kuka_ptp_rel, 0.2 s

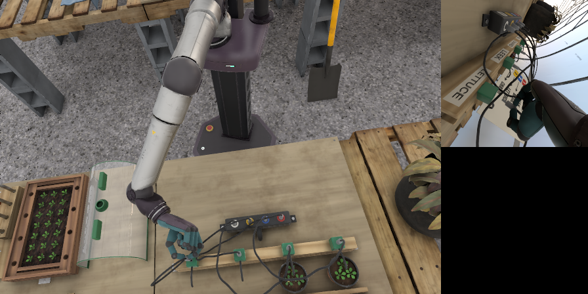R joints -7 81 -27 56 -57 -78 -32, 793 120 152, 90 37 -21, -38 92 1, 1, tips 18 34 107, 18 55 109, 7 45 63, -10 43 55, -22 42 50. Torso joints 830. Base. Camera 845 322 958, -44 -22 -87, -26 96 -11

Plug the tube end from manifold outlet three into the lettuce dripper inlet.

PTP_REL {A1 0.03, A2 0.18, A3 0.04, A4 -0.33, A5 0.01, A6 0.13, A7 0.10}
GRIP(0.0)
SET_thumb({thumb_x 0.0, thumb_y -1.0, thumb_z 1.0})
SET_index({index_x 0.6, index_y 1.0, index_z 1.0})
